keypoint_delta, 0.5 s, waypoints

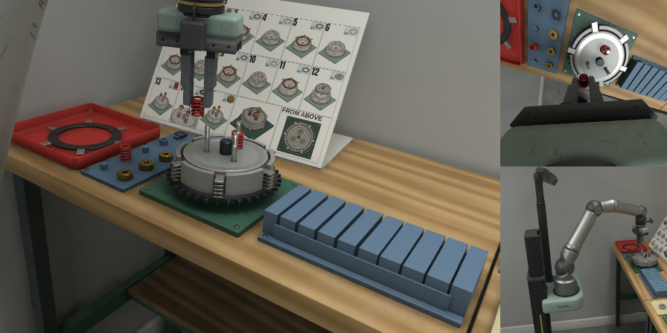R -60 220 690, 0 100 0, 98 0 -18, 19. Camera 372, 3 43 90, 100 -7 0

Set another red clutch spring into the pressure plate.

R557519483520500493483500503
